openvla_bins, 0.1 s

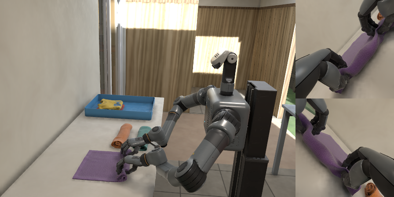R -119 335 1515, -47 83 29, -86 -36 -35, 3, tips 19 45 117, 25 64 122, 6 66 122, -15 70 121. L -121 388 1353, -46 84 28, 84 52 -17, 9, tips 19 -41 119, 25 -65 123, 6 -68 123, -14 -68 121. Base. Camera 1605, 3 -95 -30

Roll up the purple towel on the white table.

127 129 128 128 127 131 0 127 127 128 128 128 128 128 128 128 128 127 128 127 128 128 128 127 131 0 128 128 128 128 128 128 128 128 128 128 128 128 128 128 128
